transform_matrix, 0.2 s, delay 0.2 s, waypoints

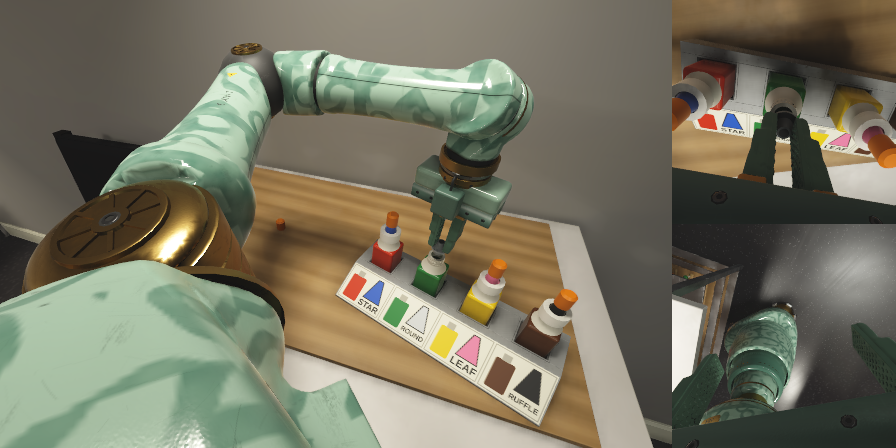R 366 -319 267, 0 1 -100, -22 -98 -1, 110. L 413 311 152, 0 1 -100, 39 -92 -1, 13. Base. Head 63 42. Camera 113 75 497, 33 66 -67, 89 -45 0
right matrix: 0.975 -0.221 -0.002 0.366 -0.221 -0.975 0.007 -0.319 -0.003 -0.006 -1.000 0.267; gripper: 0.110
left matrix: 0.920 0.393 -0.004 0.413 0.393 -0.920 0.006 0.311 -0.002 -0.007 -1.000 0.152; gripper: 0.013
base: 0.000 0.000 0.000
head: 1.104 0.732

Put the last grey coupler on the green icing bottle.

right matrix: 0.977 -0.215 -0.003 0.367 -0.215 -0.977 0.004 -0.319 -0.004 -0.003 -1.000 0.267
left matrix: 0.920 0.393 -0.003 0.413 0.393 -0.920 0.007 0.312 0.000 -0.007 -1.000 0.142; gripper: 0.009
